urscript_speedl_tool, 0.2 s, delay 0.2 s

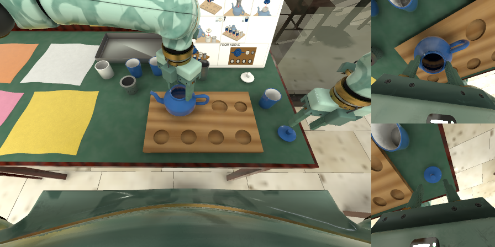R 344 364 185, 1 100 -1, 98 -1 -18, 49. L -18 344 290, -1 100 0, 77 0 -64, 61. Base. Head 0 63. Camera 1270, 0 89 45, 100 0 0

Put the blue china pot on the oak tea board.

speedl(in_tool([0.000, 0.000, 0.000, 0.00, 0.00, 0.00]), a=5) # right
rq_move(141) # right
speedl(in_tool([0.001, -0.001, 0.002, 0.01, 0.02, 0.00]), a=5) # left
rq_move(62) # left
set_base([0.000, 0.000, 0.00])
set_head([0.00, 0.00])
